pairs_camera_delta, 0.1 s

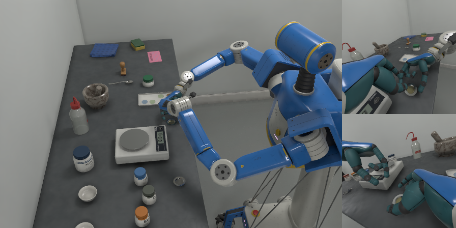R 3 13 1755, 13 93 -34, -99 11 -9, 40, tips 15 9 124, 15 85 126, 7 43 74. L -1 -11 1691, 21 38 90, 84 40 -36, 9, tips 15 -29 125, 16 -63 125, 6 -44 75. Base. Camera 1176, -3 -77 -64

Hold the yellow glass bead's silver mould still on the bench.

R: position x=+0 y=+0 z=-1 thumb thumb_x=+0 thumb_y=+0 thumb_z=+0 index index_x=+0 index_y=+0 index_z=+0 middle middle_x=+0 middle_y=+0 middle_z=+0 | L: position x=-1 y=-1 z=+18 rotation rx=-0.1 ry=-0.2 rz=+0.7 grip=+1 thumb thumb_x=+0 thumb_y=+0 thumb_z=+0 index index_x=+0 index_y=+0 index_z=+0 middle middle_x=+0 middle_y=+0 middle_z=+0 | base forward=+0 left=+0 turn_left=+0.0
